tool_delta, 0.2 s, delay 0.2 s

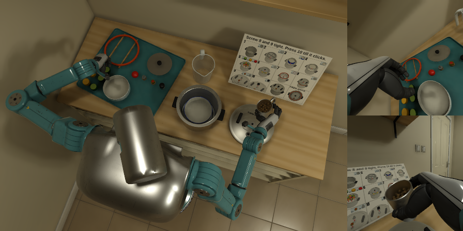R 383 1223 416, 2 57 82, 92 -33 21, 62, tips 15 7 125, 21 83 125, 4 84 125. L -380 1144 603, 0 100 0, -15 0 -99, 33, tips 15 -22 124, 22 -71 125, 4 -71 125. Base. Camera 1395, -5 95 30, 100 5 0

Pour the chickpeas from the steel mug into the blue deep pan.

R545454503521500473485t503535494i499478496m500488498 L500500500500500500501t501500500i500500500m500500501 B500500500
